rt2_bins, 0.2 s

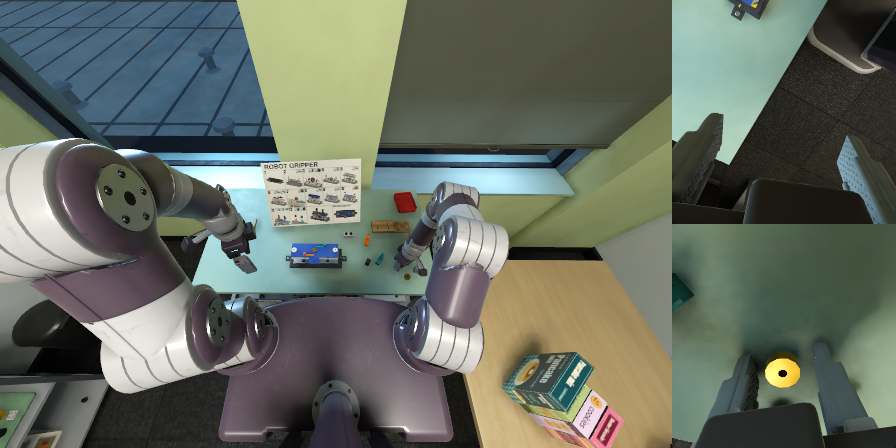R 375 -282 13, 0 1 -100, 50 -87 0, 46. L 275 244 349, 0 0 -100, -94 -33 0, 94. Base. Head 0 58. Camera 11 0 916, 53 0 -85, 0 -100 0

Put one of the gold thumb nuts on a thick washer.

0 128 129 128 128 128 128 239 128 128 128 128 128 128 0 128 128 128 128 128
